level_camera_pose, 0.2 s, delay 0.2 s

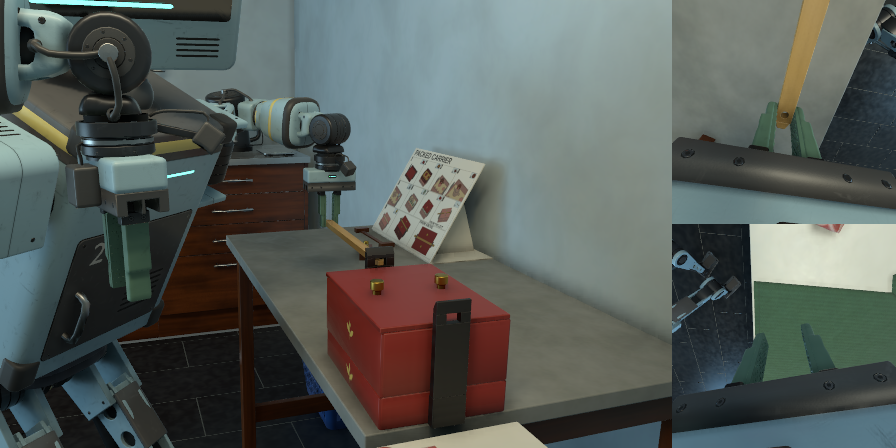R -196 188 582, 1 100 0, 59 -1 -81, 41. L -14 314 1421, -1 100 1, -96 0 -28, 17. Base. Camera 479, 0 22 98, 100 -1 0
R451547395501600500559499419041 L496579605499600501404500472017 B500500500

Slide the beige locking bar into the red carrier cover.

L497578604499600501404500472000
